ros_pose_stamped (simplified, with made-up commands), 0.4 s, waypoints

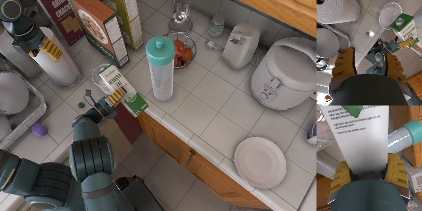R 420 352 1074, 100 9 0, 4 -40 91, 63. L 280 510 1293, 0 0 -100, 57 -82 0, 60. Camera 310 -79 1845, 22 34 -91, 77 -63 -5
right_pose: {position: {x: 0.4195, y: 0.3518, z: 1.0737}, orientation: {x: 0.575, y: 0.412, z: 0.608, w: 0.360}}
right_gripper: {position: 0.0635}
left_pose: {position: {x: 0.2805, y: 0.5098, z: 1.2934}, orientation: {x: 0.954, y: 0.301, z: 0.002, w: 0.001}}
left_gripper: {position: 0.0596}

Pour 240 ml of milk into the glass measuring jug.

right_pose: {position: {x: 0.4186, y: 0.3583, z: 1.0805}, orientation: {x: 0.604, y: 0.366, z: 0.636, w: 0.313}}
right_gripper: {position: 0.0538}
left_pose: {position: {x: 0.2803, y: 0.5096, z: 1.2936}, orientation: {x: 0.954, y: 0.301, z: 0.002, w: 0.001}}
left_gripper: {position: 0.0583}
